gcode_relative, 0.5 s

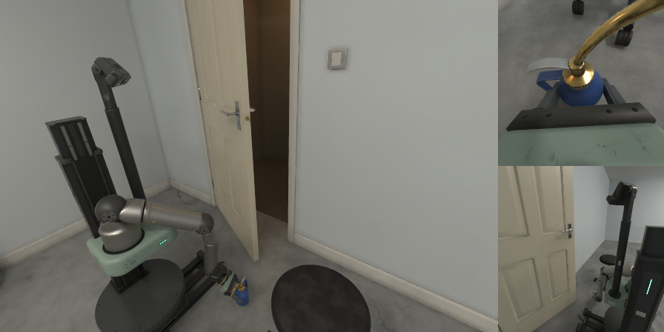R 339 372 87, 72 29 -63, 37 -93 0, 76. Base. Camera 969 -214 1269, -60 68 -42, 77 63 -6

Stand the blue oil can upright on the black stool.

G91 G1 X0.4 Y0.2 Z52.2 A0.0 B0.0 C0.0 S66.1
